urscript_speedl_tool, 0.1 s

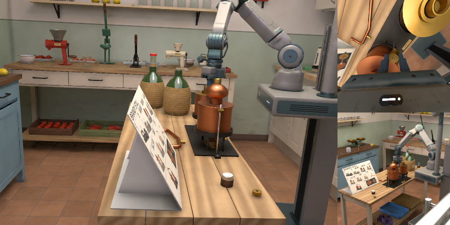R 201 263 1366, 0 100 0, 73 0 68, 25. Base. Camera 1231, 1 25 97, 100 -5 0

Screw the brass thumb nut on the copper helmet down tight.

speedl(in_tool([0.000, 0.000, 0.000, -0.01, 0.03, 2.09]), a=5)
rq_move(204)
set_base([0.000, 0.000, 0.00])
